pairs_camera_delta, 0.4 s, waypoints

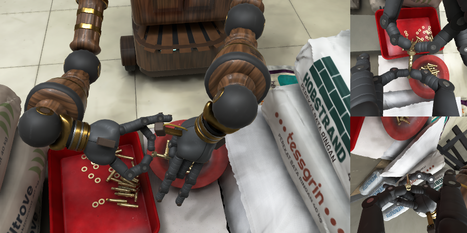R -47 80 742, 88 26 39, 23 -97 12, 7, tips 0 -13 129, 23 84 143, 0 11 130, -23 79 144. L -10 97 762, -48 49 73, 0 -83 56, 0, tips 0 11 128, 23 -88 141, 0 -6 129, -23 -88 141. Camera 992, -1 -64 -77

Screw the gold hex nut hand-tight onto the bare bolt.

R: position x=+1 y=+0 z=+0 rotation rx=-0.9 ry=-0.4 rz=-0.3 grip=-2 thumb thumb_x=+0 thumb_y=-1 thumb_z=+0 index index_x=+0 index_y=+1 index_z=+0 middle middle_x=+0 middle_y=+0 middle_z=+1 ring ring_x=+0 ring_y=+0 ring_z=+0 | L: position x=+0 y=+0 z=+0 rotation rx=+0.0 ry=+0.0 rz=+0.0 thumb thumb_x=+0 thumb_y=-12 thumb_z=-8 index index_x=+0 index_y=+0 index_z=+0 middle middle_x=+0 middle_y=+18 middle_z=-13 ring ring_x=+0 ring_y=+0 ring_z=+0
